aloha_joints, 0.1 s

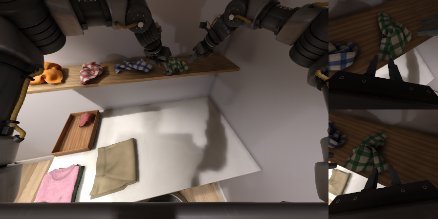R joints 113 22 -105 62 -57 21 -83, 746 -158 1258, 42 40 -81, 69 -72 1, 30. L joints 118 7 -105 76 -58 6 -45, 684 2 1255, 50 -28 -82, -50 -87 0, 29. Torso joints 832. Base. Head 0 48. Camera 129 0 1526, 67 0 -74, 0 -100 0
[2.052, 0.128, -1.836, 1.331, -1.018, 0.100, -0.782, 0.26, 1.975, 0.377, -1.831, 1.079, -0.997, 0.372, -1.449, 0.27, 0.832, 0.000, 0.000, 0.000, -0.001, 0.837]

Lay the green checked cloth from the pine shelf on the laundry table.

[2.028, 0.115, -1.843, 1.325, -1.004, 0.072, -0.778, 0.26, 1.954, 0.358, -1.853, 1.033, -0.972, 0.427, -1.529, 0.24, 0.832, 0.000, 0.000, -0.001, -0.003, 0.838]
